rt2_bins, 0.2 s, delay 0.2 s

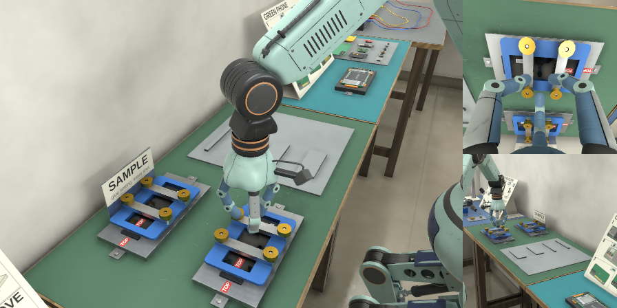R 356 348 77, 0 0 -100, 43 90 0, 34, tips 0 -25 147, 22 12 147, -22 12 146. Base. Camera 137 805 554, 40 -73 -56, -88 -47 -2

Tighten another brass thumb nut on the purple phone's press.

0 117 136 128 128 128 212 194 128 128 128 128 128 128 128 128 128 128 128 128
